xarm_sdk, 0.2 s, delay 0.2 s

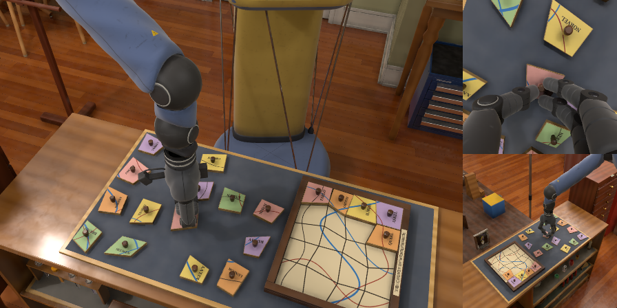R 765 -282 837, 0 0 -100, -99 -14 0, 1, tips 0 -12 175, 15 14 177, -15 8 175. Base. Camera 1330 -193 1646, -68 1 -74, 1 100 0
arm.set_servo_cartesian([765.2, -281.9, 837.3, 179.9, 0.1, -82.1])
arm.set_gripper_position(6)
arm.move_thumb(0.0, -12.4, 175.3)
arm.move_index(15.2, 14.0, 177.3)
arm.move_middle(-15.2, 8.5, 175.5)
base.move(0.0, 0.0, 0.0)

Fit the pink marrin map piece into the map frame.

arm.set_servo_cartesian([765.2, -281.8, 847.4, 179.9, 0.2, -82.1])
arm.set_gripper_position(0)
arm.move_thumb(0.0, -7.7, 172.7)
arm.move_index(15.2, 7.4, 175.3)
arm.move_middle(-15.2, 9.0, 175.5)
